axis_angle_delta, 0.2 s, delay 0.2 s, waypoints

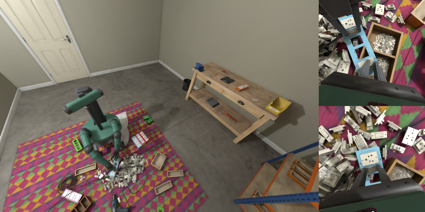R 553 -1 65, 0 0 -100, -50 -87 0, 38. L 424 55 68, 14 -32 -94, -91 -41 0, 16. Base. Camera 1136 317 1864, -60 35 -72, 44 90 7

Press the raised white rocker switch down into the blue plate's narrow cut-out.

right position: -0.3 -0.1 -1.2; rotation: -0.23 0.27 -0.94 0.8; gripper: 3.8
left position: -0.2 0.1 -0.8; rotation: 0.23 0.95 -0.18 0.2; gripper: 1.6
